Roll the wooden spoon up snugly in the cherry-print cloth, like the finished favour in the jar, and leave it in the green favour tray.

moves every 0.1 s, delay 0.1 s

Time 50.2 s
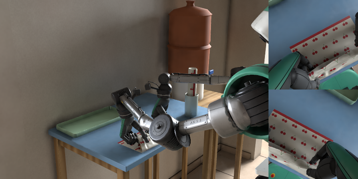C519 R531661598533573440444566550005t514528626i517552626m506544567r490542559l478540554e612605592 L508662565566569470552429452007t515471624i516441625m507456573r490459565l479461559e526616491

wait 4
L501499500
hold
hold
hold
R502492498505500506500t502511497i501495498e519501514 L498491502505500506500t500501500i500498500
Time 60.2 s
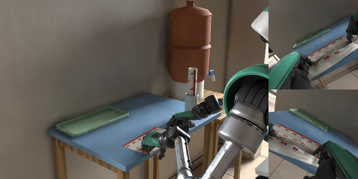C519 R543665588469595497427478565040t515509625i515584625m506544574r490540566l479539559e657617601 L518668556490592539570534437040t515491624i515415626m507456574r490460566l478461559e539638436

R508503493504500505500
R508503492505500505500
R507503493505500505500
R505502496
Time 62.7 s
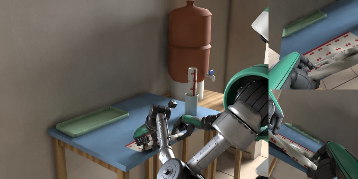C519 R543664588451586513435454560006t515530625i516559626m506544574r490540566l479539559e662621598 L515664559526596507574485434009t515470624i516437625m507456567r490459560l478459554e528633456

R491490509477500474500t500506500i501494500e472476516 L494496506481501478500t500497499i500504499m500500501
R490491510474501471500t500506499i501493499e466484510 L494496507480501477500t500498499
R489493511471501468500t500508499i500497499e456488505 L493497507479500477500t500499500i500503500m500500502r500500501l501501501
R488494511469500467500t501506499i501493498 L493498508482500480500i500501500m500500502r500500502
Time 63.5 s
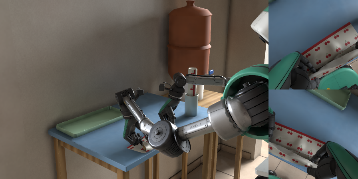C519 R537660593526580446439557555003t515532625i516556627m506544571r490540563l479539557e625609598 L511662563568567469551428453007t515470624i516440625m506457571r490459563l479460557e525619488

R495503506486500484500m500500497r500500497l500501498 L497500503499500500500m500500502
R494504506488500485500m500500497l500501498 L497501503t500501500i500496500m500500502r500500502l500500502
R492505507491500489500i502490497m500500497r499501498l500501498 L496500504m500500502
R494504506 L496500503500500500500
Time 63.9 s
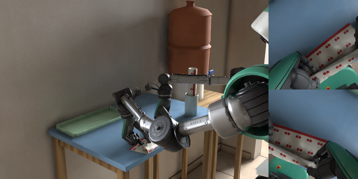C519 R534660595541562433452577542003t515532625i516556626m506544567r490540560l478540554e606603588 L510662564568567469551427454009t515471624i516437625m507457574r490459565l478461559e525617490

Rr500501499
R501501503501501500500
hold
hold
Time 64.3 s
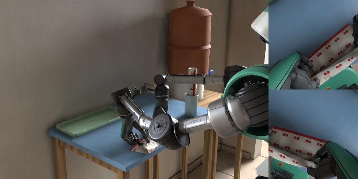C519 R534661596541561432454578542002t515532625i517556627m506544566r490541559l478541554e603602586 L509662564568566469550427454010t515471624i516436625m507457574r490459566l478460559e525616491

hold
R499501501500500499500 L499500501
R498501502 L498499502
R496501503502500502500 L497499503501500501500e496495499
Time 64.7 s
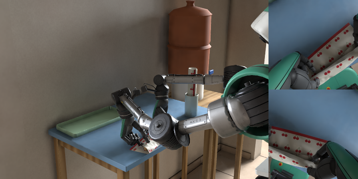C519 R534661596542560432454578542002t515533625i517556627m506544566r490541559l478541554e602601585 L509662564568566469551427454010t515471624i516436625m507457574r490459566l478460559e526616491

R496501504504500505500 L497499503502500503500e495496495
R498501503504500504500 L498500502502500502500
hold
hold
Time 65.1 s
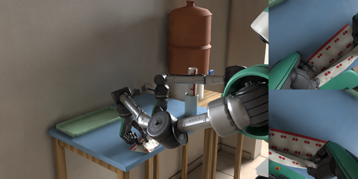C519 R532662597539565435451574545002t514533625i517556627m506544566r490541559l478541554e604602587 L508662566566569470552429453010t515471624i516436625m507457574r490459566l478460559e524614491

L500499499
hold
hold
hold
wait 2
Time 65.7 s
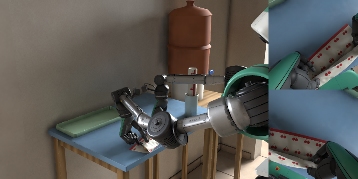C519 R532662597539565435451574545002t514533625i517556627m506544566r490541559l478541554e604602587 L508662565566569470552429453010t515471624i516436625m507457574r490459566l478460559e524615491

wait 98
R502500498
R504500496
R506500494
R507500492
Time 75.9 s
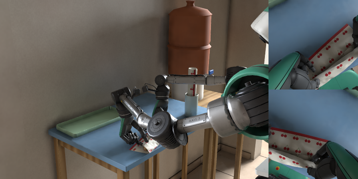C519 R533662596539565435451574545002t514533625i517556627m506544566r490541559l478541554e607604589 L508662565566569470552429453010t515471624i516436625m507457574r490459566l478460559e524615491

R508500491
R509499491
R509500492499500500500
R508500492
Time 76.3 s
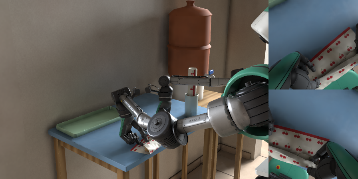C519 R537662593539565435451574545002t514533625i517556627m506544566r490541559l478541554e613607592 L508662565566569470552429453010t515471624i516436625m507457574r490459566l478460559e524615491

R506500494
R504499496
hold
hold
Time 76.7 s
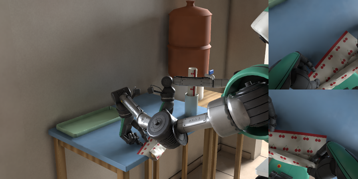C519 R539662591539565435451575545002t515533625i517556627m506544566r490541559l478541554e616609593 L508662565566569470552429453010t515471624i516436625m507457574r490459566l478460559e524615491

hold
hold
hold
hold
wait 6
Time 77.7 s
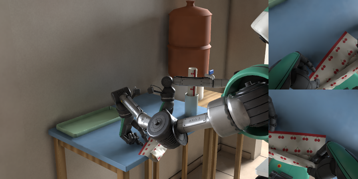C519 R539662591539565435451575545002t515533625i517556627m506544566r490541559l478541554e615608593 L508662565566569470552429453010t515471624i516436625m507457574r490459566l478460559e524615491

hold
hold
hold
hold
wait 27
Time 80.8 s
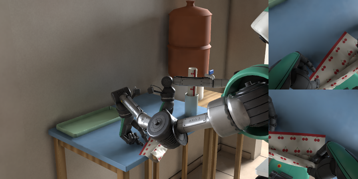C519 R539662591539565435451575545002t515533625i517556627m506544566r490541559l478541554e615608593 L508662565566569470552429453010t515471624i516436625m507457574r490459566l478460559e524615491

hold
hold
hold
hold
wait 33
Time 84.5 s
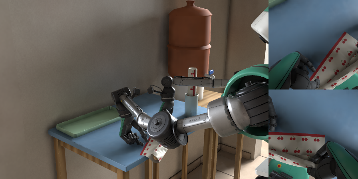C519 R539662591539565435451575545002t515533625i517556627m506544566r490541559l478541554e615608593 L508662565566569470552429453010t515471624i516436625m507457574r490459566l478460559e524615491

hold
hold
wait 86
L502486496505500506500t500503500i499497500
L505475492510499512500t500508500i499491500
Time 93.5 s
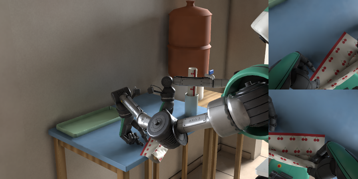C519 R539662591539565435451575545002t515533625i517556627m506544566r490541559l478541554e615608593 L508662565566569470552429453010t515471624i516436625m507457574r490459566l478460559e524615491

L509479487513499515500t500514500i499486500
L512492486513500515500t500516500i500483500
L514500486513500514500t500517500i500484500
L515503487513500514500
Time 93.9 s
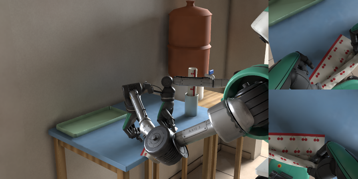C519 R539662591539565435451575545002t515533625i517556627m506544566r490541559l478541554e615608593 L511656561549586485565452441035t515487624i515418625m507457574r490459566l478460559e522624471

L516504486513500514500
L516505485513500514500
L515507486513500514500
L514508487513500514500
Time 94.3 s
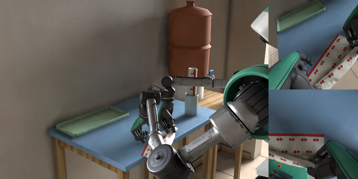C519 R539662591539565434451575545002t515533625i517556627m506544566r490541559l478541554e615608593 L517658556531595502573478435047t515496624i515411625m507457574r490459566l478460559e524629454

L512509489513500514500e508504464
L510510490512500514500
L508511492513500514500
L507511494513500514500
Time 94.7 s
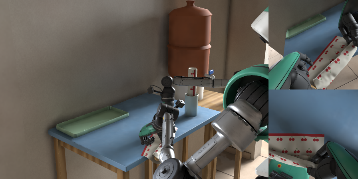C519 R539662591539565434451575545002t515533625i517556627m506544566r490541559l478541554e615608593 L521662553511597520574505433047t515496624i515411625m507457574r490459566l478460559e528631440

L505512496513500515500
L502513497513500515500
L500514499513500515500
L498513501512500514500
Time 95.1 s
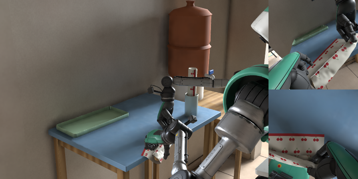C519 R539662591539565435451575545002t515533625i517556627m506544566r490541559l478541554e615608593 L521666552492592538570532437047t515496624i515411625m507457574r490459566l478460559e535634431

L496511504509500510500e512507496
L494507506e504504502
L493504507500500500500
L494503505498500498500
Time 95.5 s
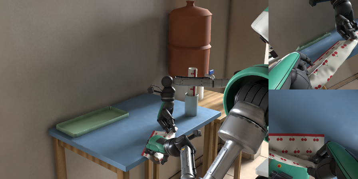C519 R539662591539565435451575545002t515533625i517556627m506544566r490541559l478541554e615608593 L520670554482586547566546440047t515496624i515411625m507457574r490459566l478460559e538636431

L496501503
hold
hold
Li500500501
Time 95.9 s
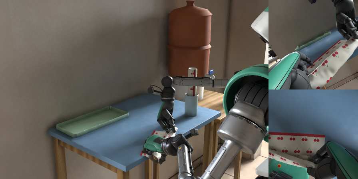C519 R539662591539565435451575545002t515533625i517556627m506544566r490541559l478541554e615608593 L518670555483587546566544440048t515496624i515410625m507457574r490459566l478460559e538636432

hold
Li500501501
Li500502500
L499500500498500498500t500498500i500499500
R500500500500501500500 L498499502496500495500t500494500i500503500m500500499r500500499l501500499
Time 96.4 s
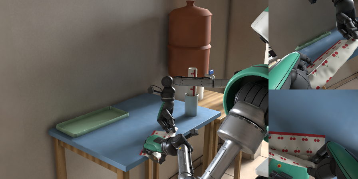C519 R539662591539565435451575545002t515533625i517556627m506544566r490541559l478541554e615608593 L518670555483587545566544440048t515496624i515409626m507457574r490459566l478460559e538636432

R500500500500502500500 L496498504493500491500t500492500i500505500m500500497r500500497l500500498
R500500501500503500500 L495496505491500489500l500500497
R499500501500503500500 L494496506489500489500i500504500m500500497r500500497
R499500501500504500500 L493496508489500489500t500498500i500503500m500500497l500500498
